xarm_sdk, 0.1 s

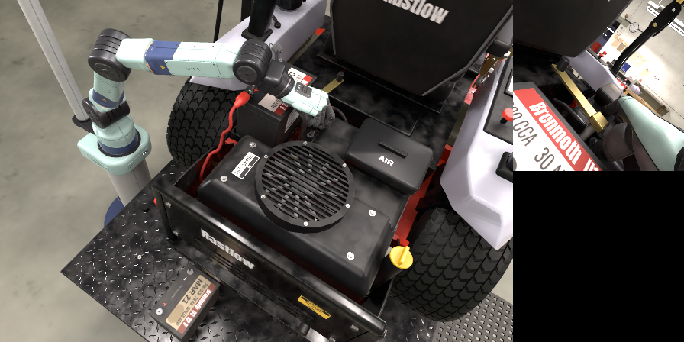R 717 134 1263, 33 11 -94, 88 32 35, 12, tips 15 33 124, 24 61 125, 6 60 124, -10 43 57, -22 41 52. Camera 859 -480 1929, -23 50 -83, 84 54 9
arm.set_servo_cartesian([717.5, 134.0, 1263.5, 159.6, 0.3, 109.5])
arm.set_gripper_position(110)
arm.move_thumb(14.7, 32.7, 123.6)
arm.move_index(23.6, 60.9, 125.4)
arm.move_middle(5.9, 59.6, 123.9)
arm.move_ring(-10.3, 42.6, 57.4)
arm.move_little(-22.1, 41.4, 52.0)

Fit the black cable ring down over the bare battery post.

arm.set_servo_cartesian([720.3, 133.7, 1263.5, 159.6, 0.3, 109.6])
arm.set_gripper_position(0)
arm.move_thumb(14.9, 37.9, 122.3)
arm.move_index(22.9, 56.2, 124.2)
arm.move_middle(6.1, 59.1, 123.2)
arm.move_ring(-10.4, 42.7, 57.4)
arm.move_little(-21.1, 40.7, 51.4)
